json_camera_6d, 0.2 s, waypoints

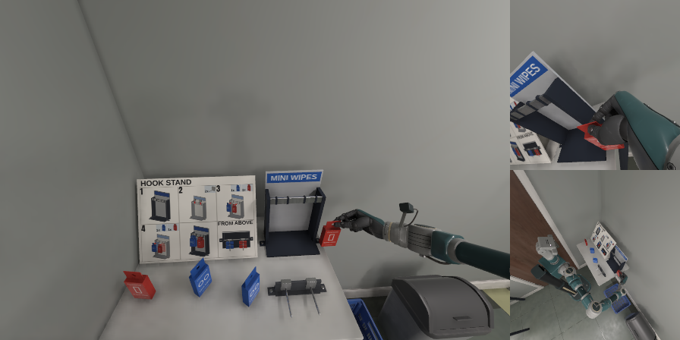R 289 187 628, -93 27 25, 13 -40 91, 0, tips 15 43 124, 17 53 125, 6 45 63, -10 43 56, -22 42 51. Base. Head -24 30. Camera 612, 0 -86 -50
{"arm": {"position": [0.289, 0.187, 0.628], "rotation": [-0.340, -0.877, -0.339, 0.126, -0.399, 0.908], "gripper": 0.000, "thumb": [0.015, 0.043, 0.124], "index": [0.017, 0.053, 0.125], "middle": [0.006, 0.045, 0.063], "ring": [-0.010, 0.043, 0.056], "little": [-0.022, 0.042, 0.051]}, "base": [0.000, 0.000, 0.000], "head": [-0.420, 0.525]}

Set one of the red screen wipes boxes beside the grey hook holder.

{"arm": {"position": [0.261, 0.204, 0.596], "rotation": [-0.345, -0.875, -0.339, 0.086, -0.389, 0.917], "gripper": 0.000, "thumb": [0.019, 0.069, 0.111], "index": [0.021, 0.026, 0.111], "middle": [0.006, 0.045, 0.063], "ring": [-0.010, 0.044, 0.055], "little": [-0.021, 0.042, 0.051]}, "base": [0.000, 0.000, 0.000], "head": [-0.418, 0.527]}
